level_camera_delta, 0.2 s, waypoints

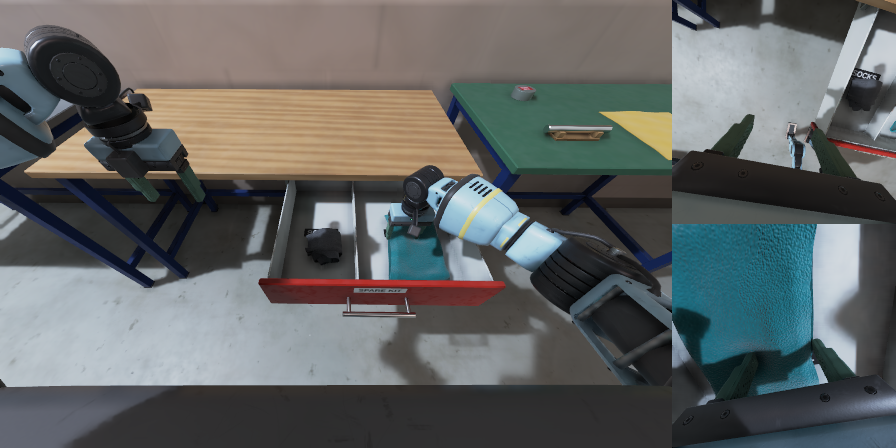R 205 562 403, 0 100 1, -100 0 -1, 76. L -308 301 312, 0 100 1, 100 0 -1, 80. Base. Head 0 52. Camera 1255, 0 78 62, 100 0 0

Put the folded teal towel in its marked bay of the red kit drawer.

R499489496499500501499 L500500500 B500500500
